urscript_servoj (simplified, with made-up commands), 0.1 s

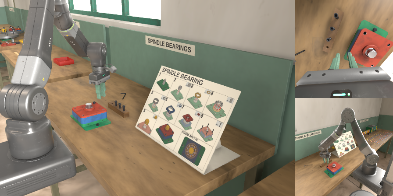R joints -41 39 94 0 46 102, 451 256 94, 0 0 -100, -87 -49 0, 26. Torso joints 536. Base. Camera -71 -929 576, 52 77 -37, 83 -56 -2
servoj([-0.7174, 0.6829, 1.6425, 0.0037, 0.8108, 1.7777])
rq_move(195)
set_torso([0.536])
set_base([0.000, 0.000, 0.0000])

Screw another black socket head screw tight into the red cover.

servoj([-0.6893, 0.6967, 1.6087, 0.0054, 0.8336, 1.3035])
